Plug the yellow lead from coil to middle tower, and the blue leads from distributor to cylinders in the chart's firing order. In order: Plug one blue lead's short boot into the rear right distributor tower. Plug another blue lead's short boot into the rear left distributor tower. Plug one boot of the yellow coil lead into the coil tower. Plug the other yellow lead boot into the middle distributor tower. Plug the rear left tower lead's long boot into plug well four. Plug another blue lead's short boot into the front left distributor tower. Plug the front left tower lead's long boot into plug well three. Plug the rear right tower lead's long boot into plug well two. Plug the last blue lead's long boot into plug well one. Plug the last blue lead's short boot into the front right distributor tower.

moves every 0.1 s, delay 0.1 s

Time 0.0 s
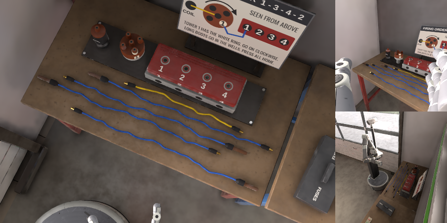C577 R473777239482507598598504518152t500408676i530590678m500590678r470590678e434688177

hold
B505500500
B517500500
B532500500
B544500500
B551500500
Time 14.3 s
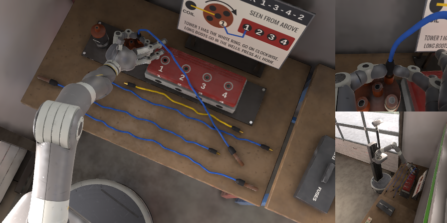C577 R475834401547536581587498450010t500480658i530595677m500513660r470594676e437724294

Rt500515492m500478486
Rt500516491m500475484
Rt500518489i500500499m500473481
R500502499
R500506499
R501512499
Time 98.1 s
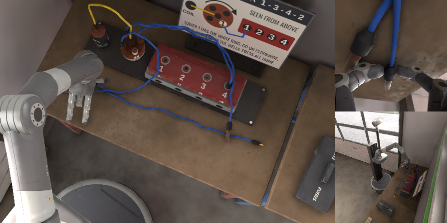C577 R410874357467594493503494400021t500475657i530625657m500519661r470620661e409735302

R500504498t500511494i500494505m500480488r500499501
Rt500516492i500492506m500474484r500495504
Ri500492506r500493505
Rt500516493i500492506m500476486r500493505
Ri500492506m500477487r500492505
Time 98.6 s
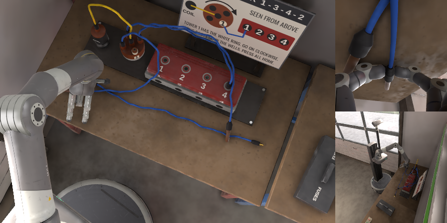C577 R410875357467594492503492400011t500479655i530620661m500513657r470613667e409736302

Rt500515493r500492505
Ri500492506r500492505
Rr500492504
hold
R500498500t500514493i500492506m500477486r500495502
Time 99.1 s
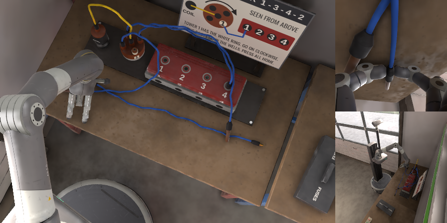C577 R410875357467594491503491400010t500480655i530618662m500513658r470600674e409736302

R500489500r500495502
R502480500502502501500i500492505r500495502
R506475497504506502500t500513494i500492505m500478487r500496502
R517476492505512502500t500510496i500492505m500483491r500495502
R532477486505516501500t500506498i500492505m500488495r500494503
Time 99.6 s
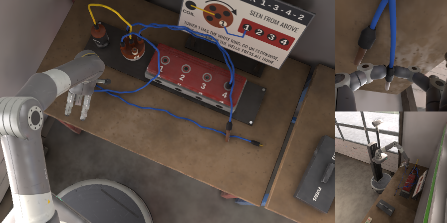C577 R414865356465594499493497400010t500480656i530606671m500514659r470594676e411726297

R542479482505518500500t500505498i500492505m500490495r500497501
R547483480505518498500i500493504r500501500
R548486479505517496500t500507496i500496502m500488493
R548488479505516495500t500507497i500499500
R549489480504515493500t500508496m500486492r500501499
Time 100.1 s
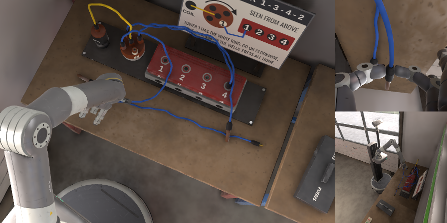C577 R437856347471594518463507407012t500479657i530597676m500515660r470593677e420714288

R549490481504514491500t500506497i500499500m500489494
R548490481504513490500t500508496i500498501m500486492r500501499
R548490480504512488500t500510495i500497501m500484490
R548491481503510487500t500511494m500481489r500501500
R548491482502508486500t500513493i500499500m500479487
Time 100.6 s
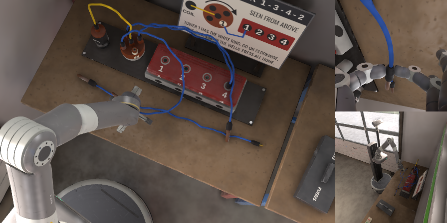C577 R465851337494595532444523420012t500479657i530595676m500514659r470594676e425705279

R548491482501506485500t500514492m500477485
R548491481501504485500t500515492m500476485
R548491481499503485500t500517492m500474484
R548491482497502485500
R548490483496501485500
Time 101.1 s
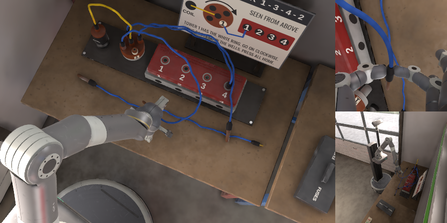C577 R494846328523592533446540426009t500481656i530594676m500514659r470594676e430702274

R548490482495500485500e509501499
R548490481494499485500e497508510
R548490482493498485500
R548489486491497485500
R549487487489497485500
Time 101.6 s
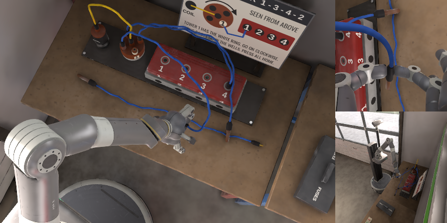C577 R524840317549584523461545419009t500481657i530594676m500514659r470594676e431706279

R550487488487496484500
R548486492486495483500
R543486499484494482500
R538486505483493482500
R531486515484493483500
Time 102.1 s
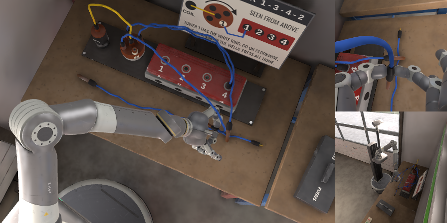C577 R548833313570571509480532407009t500481657i530594676m500514659r470594676e425720292

R521487528484492483500
R510489539486491483500e479537521
R498491550489491485500e478532517
R490492556492492487500e481523511
R485495555495492490500e484518508
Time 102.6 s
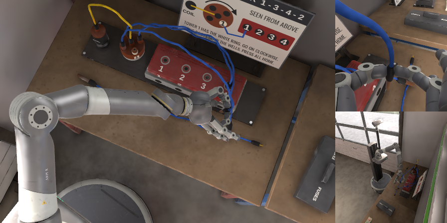C577 R554826335588547507503509400009t500481657i530594676m500514659r470594676e415738304

R483497553497493492500e486517507
R481498553498493492500e488516506
R481499550497494493500e491515505
R482502544497495494500e494515505
R485506534498496495500e497514505
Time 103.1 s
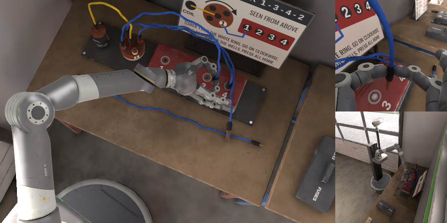C577 R544825360592537514514502401009t500481657i530594676m500514660r470594676e411744306

R492510518498497497500e498514505
R498510507498498499500t500514492m500475485e499512504
R499506502t500513493i500499500m500478487r500499500e499506502
Rt500509495i500496502m500482490r500496501
Rt500506497m500487494
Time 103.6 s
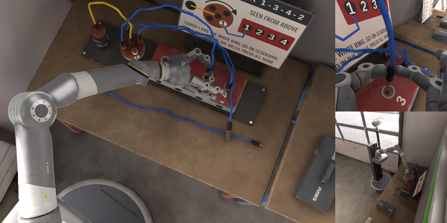C577 R541829367593533516518498402010t500481657i530594676m500514660r470594677e411750308

Ri500499501r500499500
Ri500501499r500502500
hold
Ri500502499r500502499
R500502500499500500500
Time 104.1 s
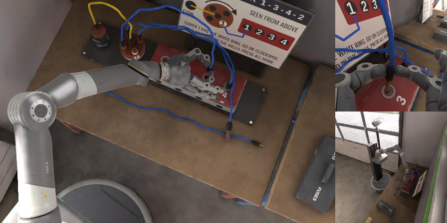C577 R541829367593534516518499402011t500480657i530592677m500514661r470593677e411750308

R500506500497500500500
R500510500497500500500
R500511500498500500500
R500511499
R500510499
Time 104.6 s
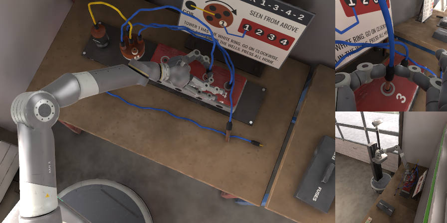C577 R541834367593534515518495402012t500479657i530594677m500515661r470594676e412752309

R500507500
hold
hold
R500505500
R500511500500500499500
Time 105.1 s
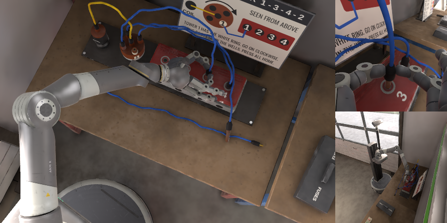C577 R541836367593534515518495402015t500479658i530594677m500517662r470594676e412754309

R500514500
R500514501i500501500m500483491r500501500
R500516501t500511495m500480488
R500518500499500500500t500513494m500477486
R500522500t500514493m500474484
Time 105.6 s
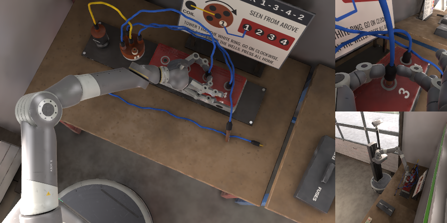C577 R541842367593533515518494402016t500478657i530595676m500518661r470595676e413760311

R500521501t500516492m500472483
R500519501500499499500t500517491m500470480
R500517500t500518491m500469480
R499513501
hold
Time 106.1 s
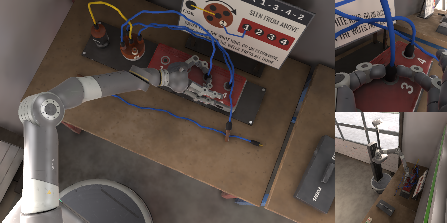C577 R541847367594531515518494402016t500479657i530595676m500518661r470595676e413765312

R499509501
R499504501
R500501500
R500498501
R500497501
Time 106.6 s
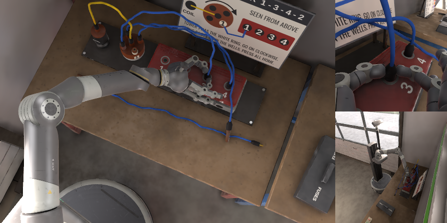C577 R541847367593533515518494402016t500479657i530595676m500518661r470595676e412764311

hold
hold
R500502500t500509496m500483492
R500504500t500500499m500499500
R500502501t500498500m500501500
R500499501t500497500m500502500
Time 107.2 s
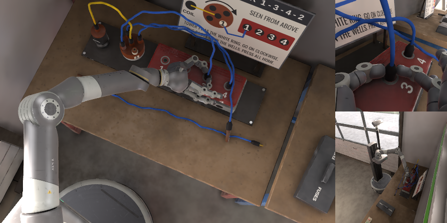C577 R540847367594532515518493402019t500477657i530595676m500520662r470595676e412764312

R500498500t500496500m500502500
Rt500493500i500508496m500507499r500508496
Rt500496500i500517491m500507498r500517491
Ri500522486m500504498r500517490
Ri500519487r500516489
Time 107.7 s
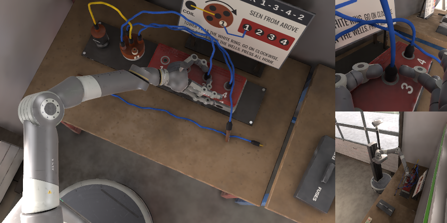C577 R540846368593532515518493402032t500472657i530607671m500527661r470606670e412764311

Rt500500501i500513490m500499500r500514490
Ri500507494
Ri500503497r500506495
R500500499i500504496r500502498
Ri500503497r500502498
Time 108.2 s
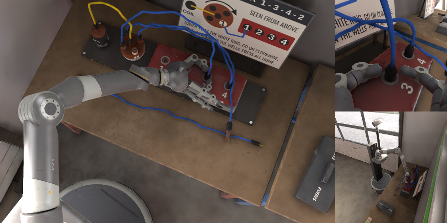C577 R540846367593532515518493402032t500471658i530620661m500526660r470622659e412764311

Ri500505496r500504496
hold
R496499499
R488498496r500503497
R481496492499500500500e482494498
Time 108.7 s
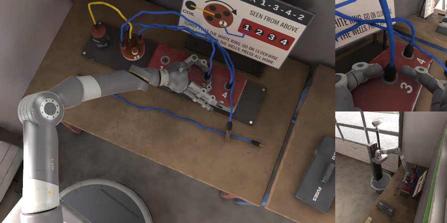C577 R540846367593532515518493402032t500472658i530623659m500526660r470622660e411763311

R478495490r500503497e477491496
R480492484497498503500e477484494
R485490474494495506500
R491490470493494508500r500503497
R497493475494494507500
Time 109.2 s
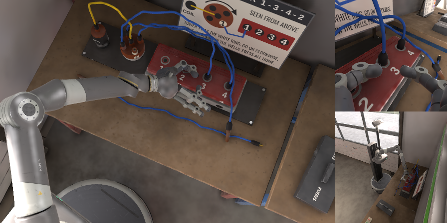C577 R530843359591537518523489403032t500472658i530623658m500526660r470621661e399757308

R501496480494495505500e491493496
R501497484495496504500r500503497e512474495
R503497486496496504500e530456492
R505497486496493505500r500503497
R505497486495491507500r500503497
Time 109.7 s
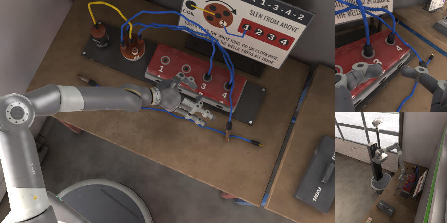C577 R530840347585548523535481408032t500472658i530623658m500526660r470619662e405739303

R508496484493488509500r500503497
R511495482491486510500r500503497
R515494481488485513500
R518495481485485515500r500505496
R520495480482484515500r500506495
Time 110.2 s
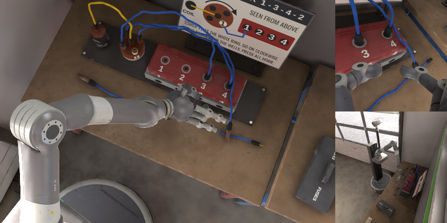C577 R535838338568567530560474424031t500472658i530623658m500526660r470616665e435715287

R521497480482484514500r500505496
R521499479485485512500r500505496
R520501479488485510500r500505496e540495472
R519503481492485509500r500505496e538499474
R518507483496487509500
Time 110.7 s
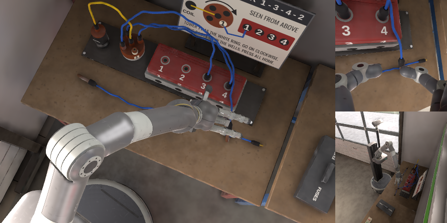C577 R545838328546585524582469451031t500472658i530623658m500526660r470622660e453710275

R519510483498488508500
R521515482499487508500r500502498e541511474
R522521483501487509500e544519475
R519523488503489508500e540522478
R513521495502494505500e527518487
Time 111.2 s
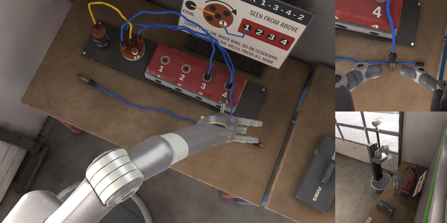C577 R556845320526592528595481475031t500472658i530623658m500526660r470623659e476714262

R505514500501498502500e515512496
R501506502
hold
hold
hold
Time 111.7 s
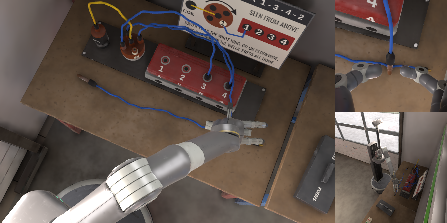C577 R559851319520593531597486480031t500472658i530623658m500526660r470623659e483720259

R501507502500499500500t500498500m500502500
R503514504500499501500
R505520506500499501500
R505521507500499501500
R503519507
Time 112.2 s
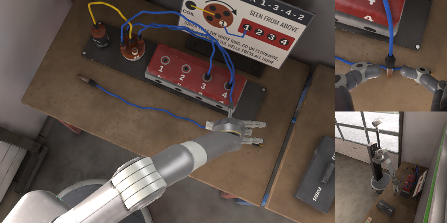C577 R561858321518593531597487482035t500470658i530623658m500528660r470623659e488727261

R502515505
R502511504
R501507503
R501503502
R500501500
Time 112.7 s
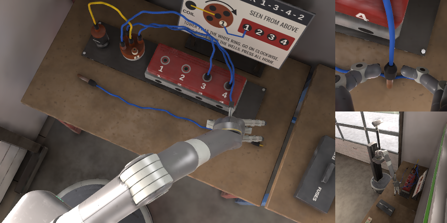C577 R562865323518593532598487482035t500470658i530623658m500528660r470623659e490731263

hold
hold
Rt500505500m500496500r500502498
Rt500506500m500495500
Rm500495500
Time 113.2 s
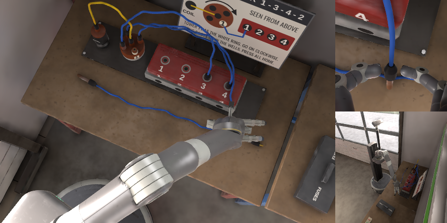C577 R562865323518593532598487482031t500472658i530623658m500526660r470623659e490731263

Rt500504500m500495500
Rm500495500
Rt500502500m500495500
Rt500498500m500499500
Rt500505497i500499500m500490495r500501499
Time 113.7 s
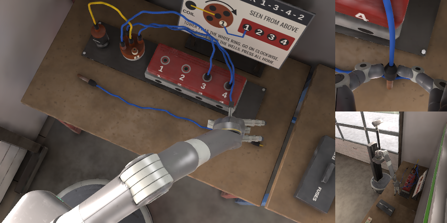C577 R562865323518593532598487482021t500476659i530623658m500520661r470622659e490731263

Rt500512493i500496503m500481488r500497502
Rt500517490i500493506m500475484r500493505
Ri500494505m500477486r500492506
Rt500515493i500495504m500476487r500495504
Rt500514494i500495503r500498501
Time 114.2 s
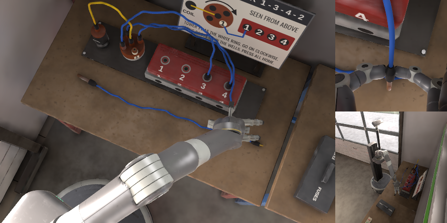C577 R562865323518593532598487482011t500480655i530613667m500514657r470609670e490731263

Rt500514494i500496503
Ri500497502m500477487r500499500
R500498500t500514493i500495503m500477486r500495503
R500491500i500498501r500493504
R499482500i500498501r500493504
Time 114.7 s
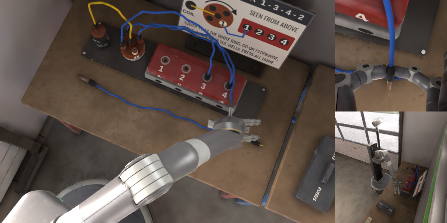C577 R562864323518593532598487482010t500481656i530606671m500514659r470606671e490731263

R499476500502503498500i500497502
R499474501505507495500i500496502r500496502
R498469504507510491500
R497463506509511487500
R496459508511511486500i500497501r500498501
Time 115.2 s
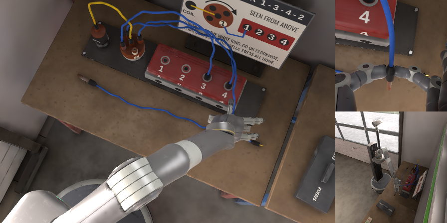C577 R561849325532587537593479469010t500481656i530602673m500514659r470599675e483720260

R496457509512511486500
R496454511513511487500i500496502r500498501
R495451513513510489500i500496502
R493450514513509491500
R491451516513509492500
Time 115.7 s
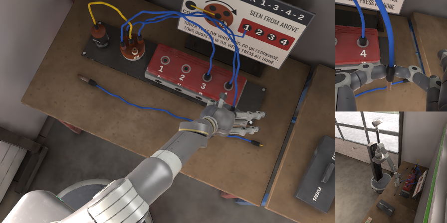C577 R559823330558567546578470445010t500481656i530597675m500514659r470597676e477706246

R488453519512509492500
R484455522510509493500
R480458523509509495500
R477460524508509496500
R472466526508509497500
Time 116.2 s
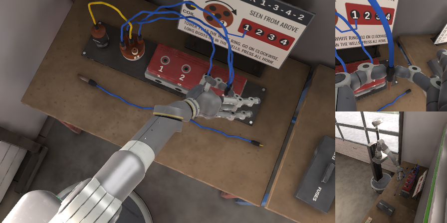C577 R550797341573549547563475427010t500481656i530596676m500514659r470597676e464698245

R465473528508510498500
R459488527507511499500e486501518
R456503526506512500500
R459519525505512500500
R464530527505512500500
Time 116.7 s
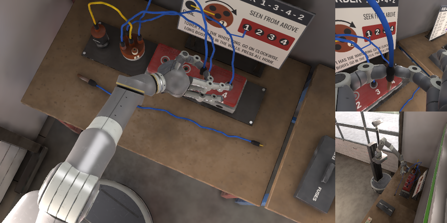C577 R529790354583542537547486413010t500481656i530596676m500514659r470597676e453696254

R474538528506512499500
R484543530506512498500
R495546530507511496500
R501546528508510495500e505552549
R503543522507509496500e504550540
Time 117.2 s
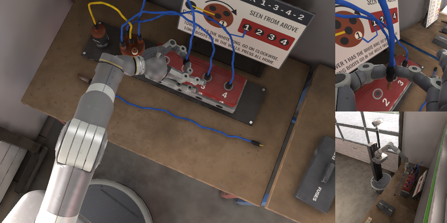C577 R519812369591536522525496403010t500481656i530596676m500514659r470597676e453715280

R504538515504507497500
R503529508502503498500
R501520502i500499500m500476484
R500509500
hold
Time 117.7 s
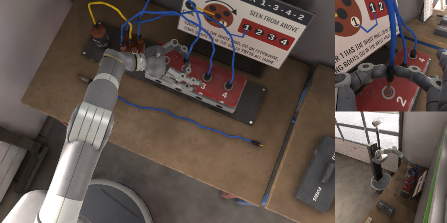C577 R520829375593532516517501401010t500481656i530595676m500514658r470597676e453735296

R500500500
hold
hold
hold
hold
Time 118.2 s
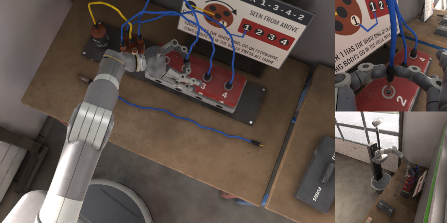C577 R520829375593532517517501401010t500481656i530595676m500514658r470597676e454735296

hold
R501504500499500501500
R502509501
R502512501
R501513500
R500511500
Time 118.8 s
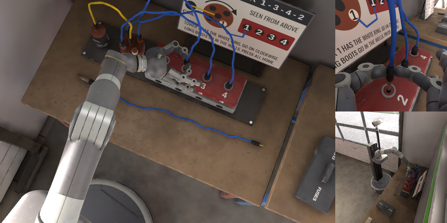C577 R521833375593533516517500401010t500481656i530595676m500514658r470597676e454737296

R500509500
R499506500
hold
hold
hold
hold
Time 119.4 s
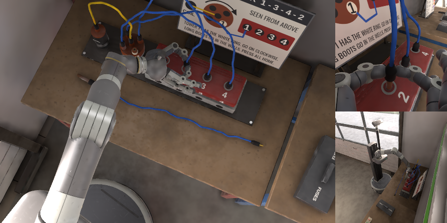C577 R521836375593533516517500401012t500481656i530595676m500516659r470597676e454740298

R501506500
R501512500499500500500
R500514500
R500514500t500514493m500473482
R500517499e504512503
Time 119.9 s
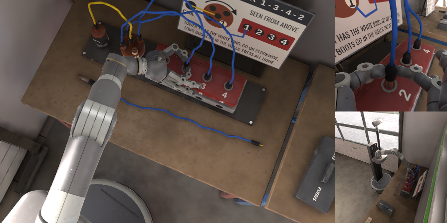C577 R521840375593533516517499401014t500480656i530595676m500517659r470597676e454743299

R501518499499500501500
R500522499
R500522499t500516492m500473484
R500520499
R501518499499500500500
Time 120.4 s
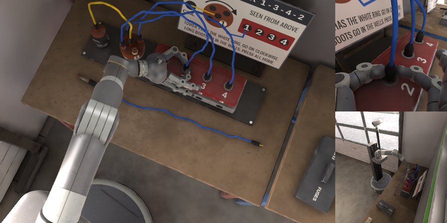C577 R521848376593533516517499402016t500479656i530595676m500518660r470597676e455749301

R501514499
hold
R501510498
R501505498
R501502499
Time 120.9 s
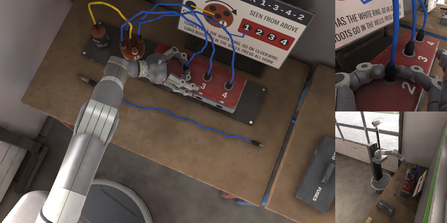C577 R521848376593534516517498402016t500479656i530595676m500518660r470597676e455750301

R501499499
R501498499
hold
hold
R502499499m500473483
R502503499500500500500t500508496m500486493
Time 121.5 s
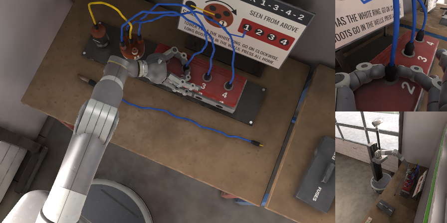C577 R521848376593534516517498402016t500479657i530595676m500518660r470597676e455749301

R501506499t500499500m500499500
R501503499t500498500m500501500
R502500499t500497500m500502500
R502499499t500497500m500503500
Rt500494501i500510495m500507500r500509495
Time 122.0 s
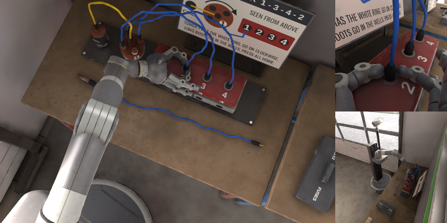C577 R521848375593534516517498402023t500475657i530595676m500521661r470597676e455749301

Rt500494501i500517491r500516490
Ri500517490r500516490
Rt500500501i500516489m500501499r500516489
Rt500501500i500514490r500513491
R499500501t500502500i500510492r500510492
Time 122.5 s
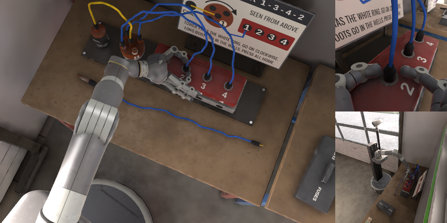C577 R521848375593534515517498402033t500470658i530616664m500526660r470617663e455749301

Ri500506495
hold
hold
R491498499
R482496497
